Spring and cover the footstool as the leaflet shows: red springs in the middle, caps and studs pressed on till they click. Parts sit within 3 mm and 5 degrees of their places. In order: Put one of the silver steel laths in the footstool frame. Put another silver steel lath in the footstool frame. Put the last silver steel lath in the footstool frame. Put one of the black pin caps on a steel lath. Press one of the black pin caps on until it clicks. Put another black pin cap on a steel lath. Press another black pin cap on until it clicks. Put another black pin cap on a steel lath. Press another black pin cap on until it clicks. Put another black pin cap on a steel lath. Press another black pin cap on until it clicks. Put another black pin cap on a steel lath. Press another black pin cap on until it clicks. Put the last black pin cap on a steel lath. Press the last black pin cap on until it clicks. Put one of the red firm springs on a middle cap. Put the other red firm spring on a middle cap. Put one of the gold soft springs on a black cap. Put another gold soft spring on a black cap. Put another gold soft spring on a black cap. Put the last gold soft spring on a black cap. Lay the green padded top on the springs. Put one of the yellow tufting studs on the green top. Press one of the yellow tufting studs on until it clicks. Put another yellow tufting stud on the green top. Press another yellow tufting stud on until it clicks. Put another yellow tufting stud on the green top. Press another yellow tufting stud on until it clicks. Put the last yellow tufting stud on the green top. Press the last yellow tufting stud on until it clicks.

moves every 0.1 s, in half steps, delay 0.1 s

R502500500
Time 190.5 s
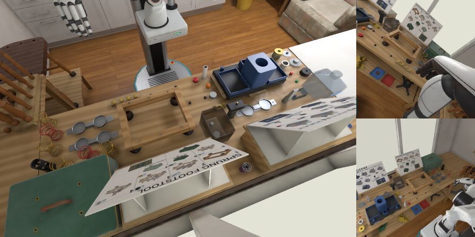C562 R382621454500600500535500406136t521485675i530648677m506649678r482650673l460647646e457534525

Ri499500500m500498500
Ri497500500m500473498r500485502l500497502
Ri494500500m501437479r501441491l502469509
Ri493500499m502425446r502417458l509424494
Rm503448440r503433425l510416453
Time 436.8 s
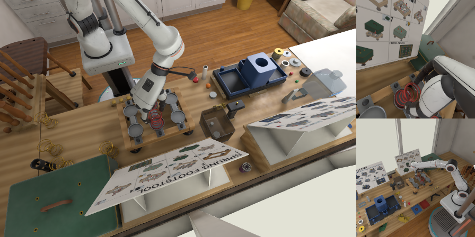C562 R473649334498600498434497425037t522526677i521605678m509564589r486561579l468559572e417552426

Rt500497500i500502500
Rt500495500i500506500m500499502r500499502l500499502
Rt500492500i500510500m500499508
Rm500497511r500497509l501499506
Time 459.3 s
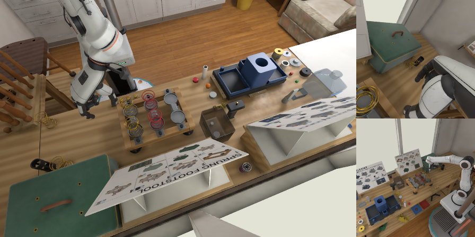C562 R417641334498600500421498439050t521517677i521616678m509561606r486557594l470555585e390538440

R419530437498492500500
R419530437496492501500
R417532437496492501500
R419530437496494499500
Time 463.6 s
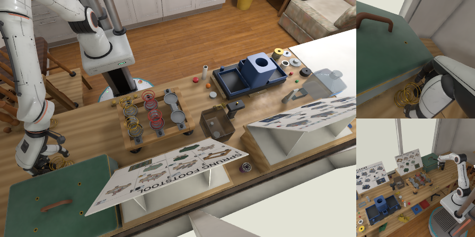C562 R363674289498600499434498425045t521521677i521612678m509561606r486557594l470555585e378554405

Rt500504500i500495500
Rt500504500i500494500
Rt500504500i500494500
Rt500502500i500497500
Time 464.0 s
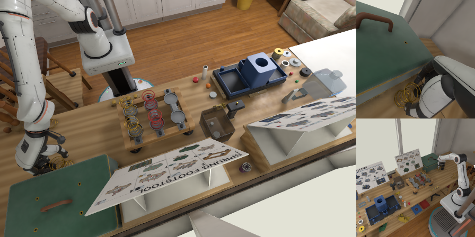C562 R363674289498600499434498425038t521525677i521607678m509561606r486557594l470555585e378554405

Rt501506499i501495499m500500497r500500497l500501498
Rt501509498i501492498m500499495r500500496l501500496
R500490502t501509499r500500496l501501496
R500476502t500510499i500490499m500500495r500500496l501501496
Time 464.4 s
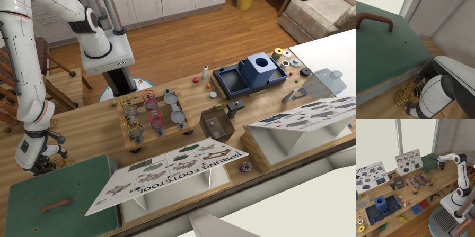C562 R363674289498600499434498425036t521526676i522605678m509561603r486557592l470556583e378554405

R500454500m500500495r500500496l501501496
R502432502m500500495r500500496
R509412504m500500496r500501496l500501497
R519398508i502491498m500500496r500501496l500501497
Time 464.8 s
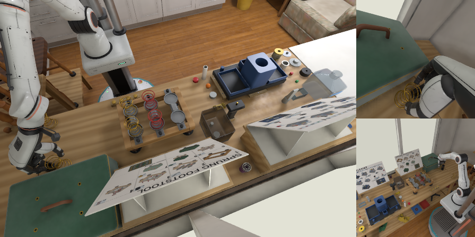C562 R363665289498600498434498425035t521526676i521605678m509561596r486557587l471557578e378551409

R530396513m500501496r499501496l500501497
R541402517
R557410523m500502498r499501497l500501498
R571424530
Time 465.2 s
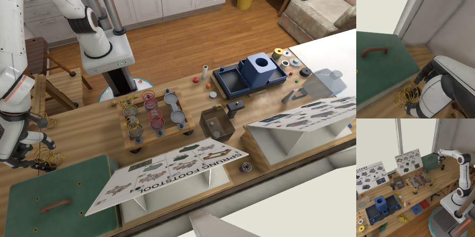C562 R369643292498600498434497425036t521526676i522604678m509562591r486558582l470558574e380545418

R583438534m500502498r500502498l500501499
R590452538
R596464539502500500500
R600474540
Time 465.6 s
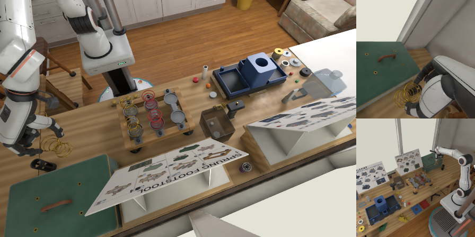C562 R386629299498600497434497425037t521526676i522604678m509564589r486560580l469560572e384541426

R600478540
R601478542
R599480542
R599482542t502510499i500491499r499502499
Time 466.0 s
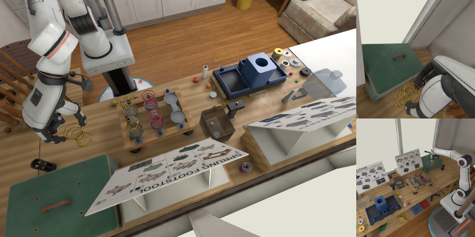C562 R408624307498600497434497425037t521526676i522604678m509564589r486560580l469560572e389540430

R601484542
R600482540
R600482540
R600480540
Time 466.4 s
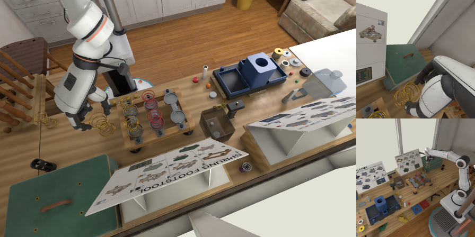C562 R431620316498600498434497425037t522527677i521604678m509564589r485561579l469560572e395541432

R598482540
R600482540
R597482542
R601482542
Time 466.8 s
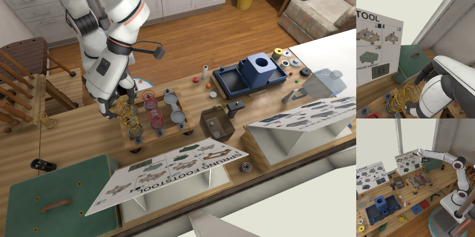C562 R450616324498600498434497425037t522527677i521604678m509564589r485561579l469560572e403544431

R600488540500500500500
R600496540
R598510540
R592530538
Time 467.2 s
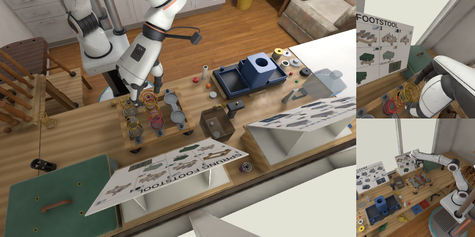C562 R475613334498600498434497425037t522527677i521604678m509564589r485561579l469560572e415550429

R581554534
R562576526
R541588517
R524594511
